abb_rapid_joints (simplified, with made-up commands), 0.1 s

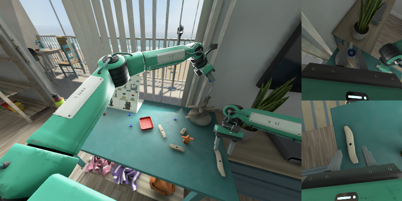R joints 95 44 -111 96 -64 91 -131, 522 -254 71, -53 3 -85, 4 100 1, 52. L joints 106 6 -95 58 -62 52 -20, 779 -149 344, 27 -66 -71, -93 -37 0, 21. Torso joints 554. Base. Head 17 36. Camera 166 24 600, 76 24 -61, 29 -96 -1
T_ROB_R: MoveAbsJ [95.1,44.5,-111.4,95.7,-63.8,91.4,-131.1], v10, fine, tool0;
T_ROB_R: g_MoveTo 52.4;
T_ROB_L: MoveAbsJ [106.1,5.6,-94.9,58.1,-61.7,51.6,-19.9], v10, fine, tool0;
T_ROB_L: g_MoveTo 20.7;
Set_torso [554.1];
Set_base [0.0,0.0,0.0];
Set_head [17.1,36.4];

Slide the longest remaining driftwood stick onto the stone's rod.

T_ROB_R: MoveAbsJ [95.1,44.5,-111.5,96.1,-65.3,91.8,-132.8], v40, fine, tool0;
T_ROB_L: MoveAbsJ [106.1,5.5,-94.9,58.0,-61.7,51.6,-19.9], v10, fine, tool0;
T_ROB_L: g_MoveTo 0.1;
Set_base [0.0,0.1,0.0];
